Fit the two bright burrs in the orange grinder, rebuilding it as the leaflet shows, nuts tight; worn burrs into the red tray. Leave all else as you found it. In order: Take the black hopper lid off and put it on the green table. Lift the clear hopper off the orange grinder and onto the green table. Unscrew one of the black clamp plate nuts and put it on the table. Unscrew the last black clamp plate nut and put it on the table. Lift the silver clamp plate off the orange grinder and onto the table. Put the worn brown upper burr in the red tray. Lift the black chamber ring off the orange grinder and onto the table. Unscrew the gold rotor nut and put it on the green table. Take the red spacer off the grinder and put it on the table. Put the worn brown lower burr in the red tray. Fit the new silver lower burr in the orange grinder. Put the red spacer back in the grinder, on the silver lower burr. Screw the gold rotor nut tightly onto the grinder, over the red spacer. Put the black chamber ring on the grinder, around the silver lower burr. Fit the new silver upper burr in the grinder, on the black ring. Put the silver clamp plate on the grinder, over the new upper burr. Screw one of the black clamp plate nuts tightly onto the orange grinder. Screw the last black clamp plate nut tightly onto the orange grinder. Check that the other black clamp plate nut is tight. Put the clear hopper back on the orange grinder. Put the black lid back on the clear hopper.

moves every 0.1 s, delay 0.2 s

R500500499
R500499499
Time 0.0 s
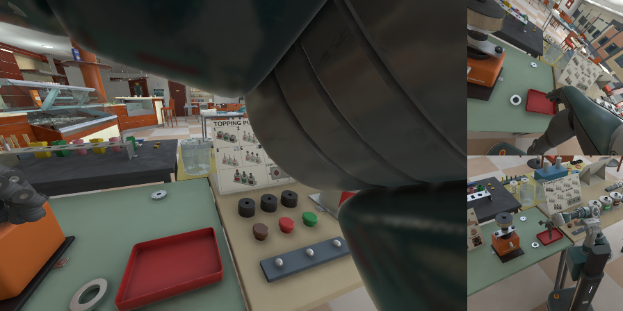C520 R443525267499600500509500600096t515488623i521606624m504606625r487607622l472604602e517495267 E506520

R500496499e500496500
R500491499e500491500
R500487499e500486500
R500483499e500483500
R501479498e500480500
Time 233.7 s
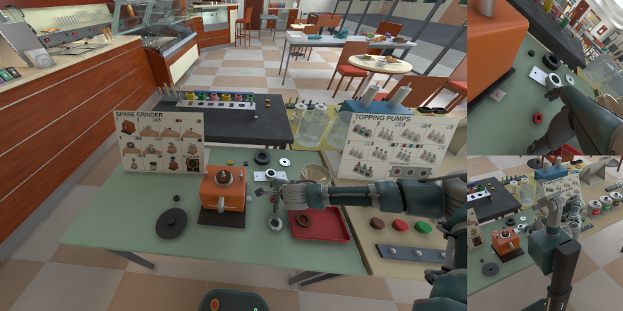C546 R546651335500600500510500600096t515488623i524605624m507606625r490541566l479539559e608560280 E506546

R498498499t500509502i500493502m500497500
R495491500t500515502i500487502m500491500
R489481500t500515501i500485501m500488500
R480470501t500505500m500488500e494483509
R472462501t500503500i500497500m500495500
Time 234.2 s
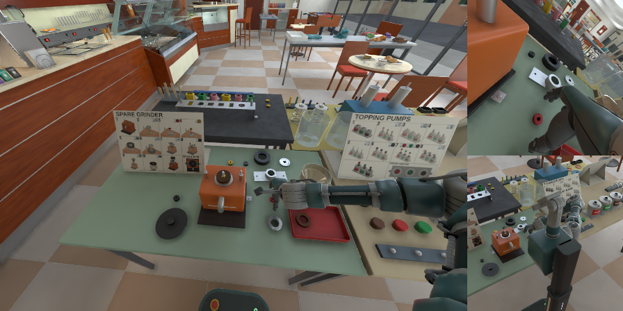C546 R544647335500600500510500600080t515501625i524593626m506599625r490541566l479539559e608558281 E506546

R467458502i500499500m500495500
R466458501t500506500i500498500m500499500e483477517
R465458502t500509500i499496500m500497500r500500498l500500499
R464458502t499500500i499500500m500499500r500499500l500500501
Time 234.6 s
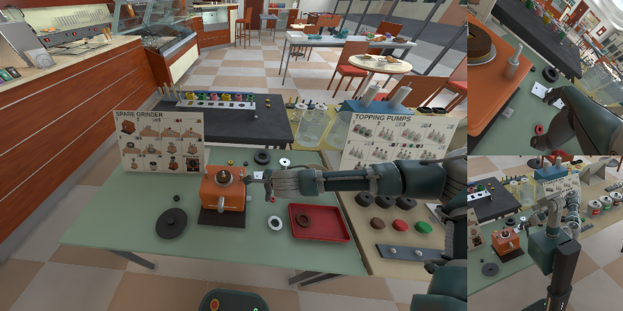C546 R532631336500600500510500600071t515504625i524589625m506591625r490541566l479539559e602550287 E506546

R461462502t500497500i500501500m500498500
R457467502l500500501e469480521
R452476503e462483524
R449483503
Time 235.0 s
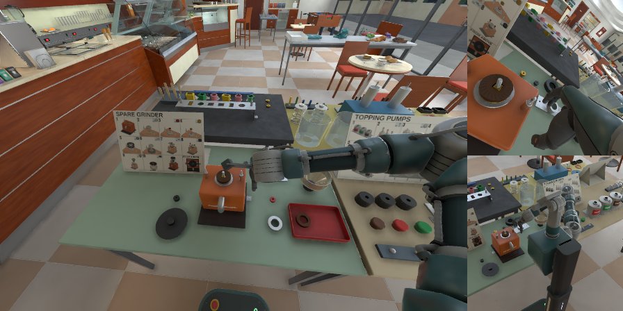C546 R516616337500600500510500600069t515505625i524589625m506590625r490540566l478539560e591541295 E506546

R452488503
R459491502
R470494501
R480496500e482496506
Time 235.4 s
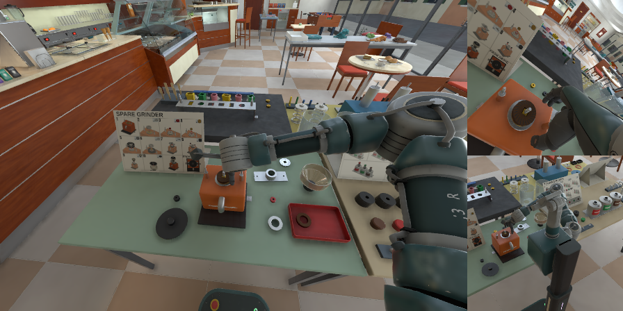C546 R498610339500600500510500600070t515504625i524589625m506589625r490540566l478539560e575538304 E506546

R489497500e490497503
hold
hold
hold
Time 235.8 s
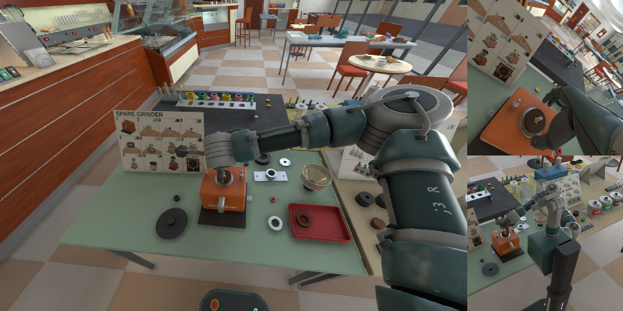C546 R493609339500600500510500600070t515504625i524589625m506589625r490540566l478539560e570537306 E506546

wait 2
R499501499
R499503499
R499505499500499499500
R499506499
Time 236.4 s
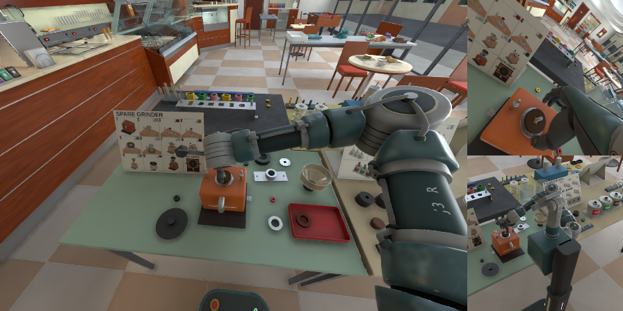C546 R493609339500600500510500600070t515504625i524589625m506589625r490540566l478539560e570538306 E506546

R499505499
R499505499
R499505499
R499505499
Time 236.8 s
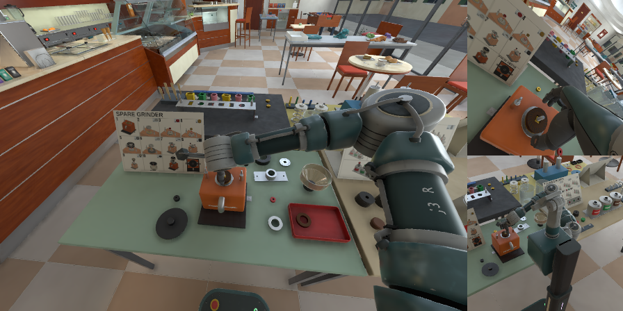C546 R493611339500600500509500600070t515504625i524589625m506589625r490540566l478539560e569539306 E506546

R499505499
R499505499
R499505499
R499505499
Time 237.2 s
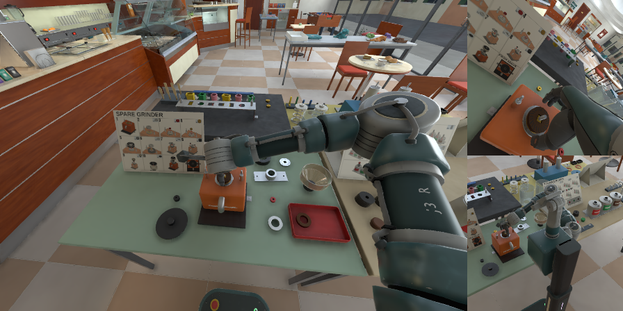C546 R493614339500600500509500600070t515504625i524589625m506589625r490540566l478539560e569541307 E506546

R499505499
R499505499
R499503499
hold
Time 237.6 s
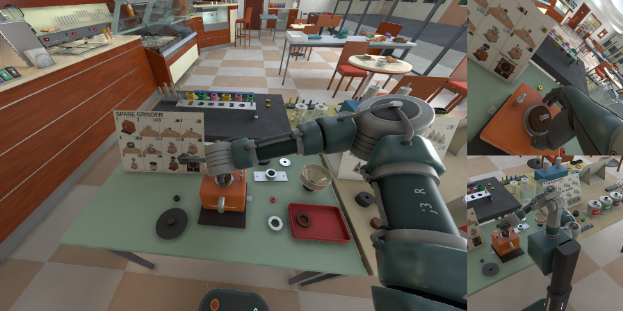C546 R493616339500600500509500600070t515504625i524589625m506589625r490540566l478539560e569542307 E506546

hold
Rt500502500i500497500m500497500
R499500499t500507500i500492500m500492500
Rt500511500i500488500m500488500
Rt500511500i500488500m500488500
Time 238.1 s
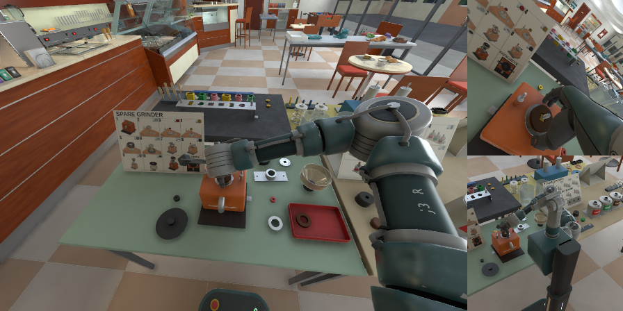C546 R493616339500600500509500600065t515506625i524586625m506586625r490540566l478539560e569542307 E506546

Rt500509500i500495500m500495500
Rt500501500i500499500
Rt501510498i499496499m500496498r500501498l501500498
Rt501518497i499491498m500491497r500500497
R499498499t501521496i499489498m500490497l501501497
R499490499t501523496i499487498m500488497r500500497
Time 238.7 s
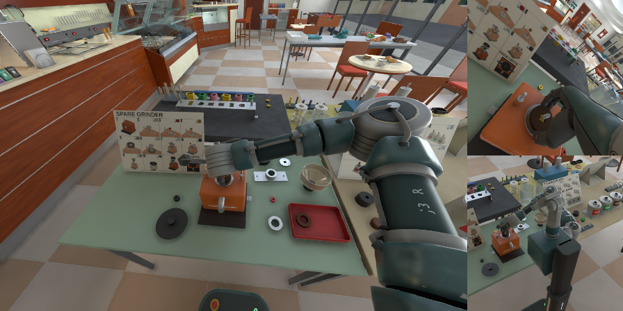C546 R493617339500600500509500600050t515513624i524578625m506578625r490540564l479539559e569542307 E506546

R499480499r500500497l501500497e502487497
R499467499r500500497l500500498e504479495
R500459499r500500497l500500498e506476493
R505461499501501500500m499489498r500500497l500500498e511478491
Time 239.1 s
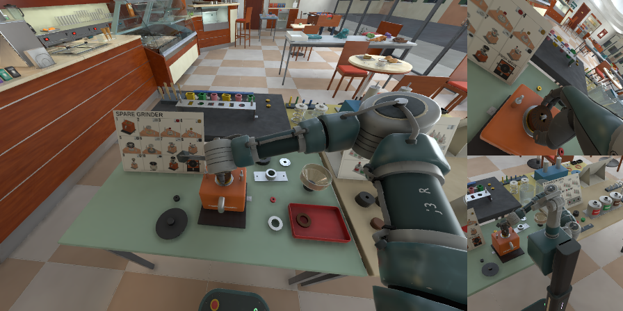C546 R493610339500600500509500600049t515514624i524577625m507577625r490540561l479539555e570538306 E506546

R513472498500502500500
R526486496500503500500r500501498l500501498
R538496494500505500500
R547503493500507500500e539502480
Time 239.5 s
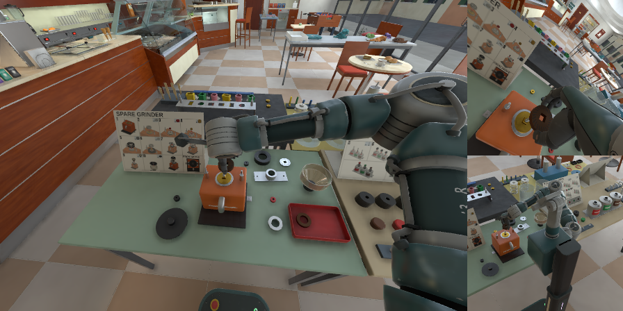C546 R499598338500600500511500599049t515514624i524577625m506577625r491540558l479540553e576531302 E506546

R551507491500508500500m500489497r499501499l500501498e541504476
R551513490500509500500e539508475
R549518489500509499500
R547523489500509499500r500502499
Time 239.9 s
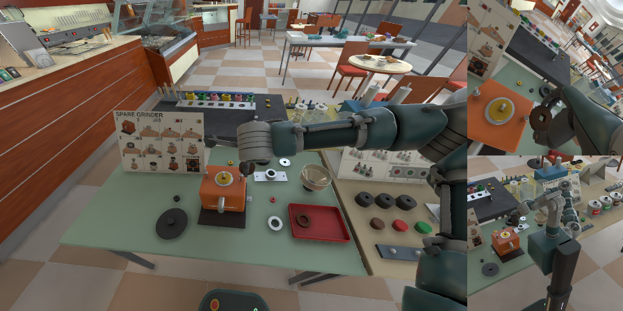C546 R519601335499600500522500598048t515514624i524578625m506576625r490541557l478541551e592533293 E506546

R546525488500510499500
R545526487500510500500e530517472
R545526486500510500500e529515469
R545527485500510500500e526516468
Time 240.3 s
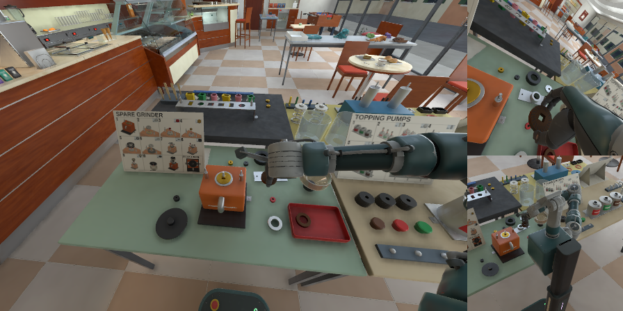C546 R538611331500600500535500594048t515514624i524577625m506576625r490543556l478541551e605541282 E506546

R545526484500510500500
R544525484500510500500
R544526483500509499500
R544526482500509499500
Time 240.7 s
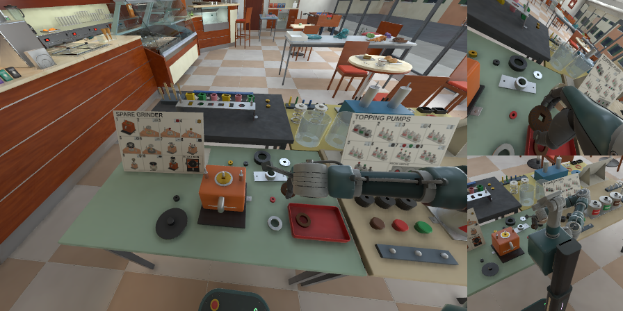C546 R557622325499600500548500588048t515514624i524577625m506576625r490543556l478541551e616547268 E506546

R543526482500509500500
R543526481500508500500
R542525480500507500500
R539523481500506500500
